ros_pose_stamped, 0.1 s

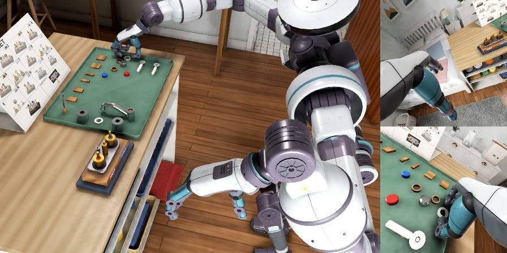R 836 -424 852, 1 10 -99, 100 -7 0, 24, tips 24 27 134, 25 90 135, 9 54 93. L 451 679 1228, 1 0 -100, -100 0 -1, 119, tips 21 14 152, 30 -130 154, 6 -130 154. Camera 505 1171 1927, 0 -73 -68, -100 -6 6
right_pose: {position: {x: 0.8356, y: -0.4237, z: 0.8518}, orientation: {x: -0.731, y: -0.681, z: -0.039, w: 0.033}}
right_gripper: {position: 0.0244}
right_thumb: {thumb_x: 0.0243, thumb_y: 0.0271, thumb_z: 0.1336}
right_index: {index_x: 0.0251, index_y: 0.0897, index_z: 0.1349}
right_middle: {middle_x: 0.0086, middle_y: 0.0542, middle_z: 0.0932}
left_pose: {position: {x: 0.4512, y: 0.6792, z: 1.2282}, orientation: {x: -0.707, y: 0.707, z: -0.003, w: 0.001}}
left_gripper: {position: 0.1190}
left_thumb: {thumb_x: 0.0214, thumb_y: 0.0135, thumb_z: 0.1519}
left_index: {index_x: 0.0299, index_y: -0.1296, index_z: 0.1536}
left_middle: {middle_x: 0.0058, middle_y: -0.1301, middle_z: 0.1545}

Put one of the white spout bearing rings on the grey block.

right_pose: {position: {x: 0.8356, y: -0.4237, z: 0.8468}, orientation: {x: -0.731, y: -0.681, z: -0.039, w: 0.032}}
right_thumb: {thumb_x: 0.0243, thumb_y: 0.0274, thumb_z: 0.1334}
right_index: {index_x: 0.0251, index_y: 0.0898, index_z: 0.1350}
right_middle: {middle_x: 0.0088, middle_y: 0.0542, middle_z: 0.0930}
left_pose: {position: {x: 0.4510, y: 0.6790, z: 1.2285}, orientation: {x: -0.706, y: 0.708, z: -0.003, w: 0.001}}
